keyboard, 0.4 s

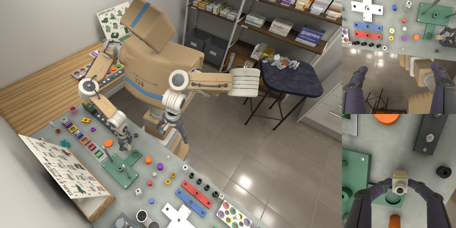R -245 1031 507, 0 100 0, 47 0 88, 27, tips 0 -20 146, 0 23 147. L 29 686 401, 0 100 0, -87 0 48, 126, tips 0 75 146, 0 -74 147. Base. Camera 1081, 3 80 60, 100 -4 0

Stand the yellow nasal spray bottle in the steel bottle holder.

R> a3 r21 x17 thumb 0 8 -4 index 0 -13 -5
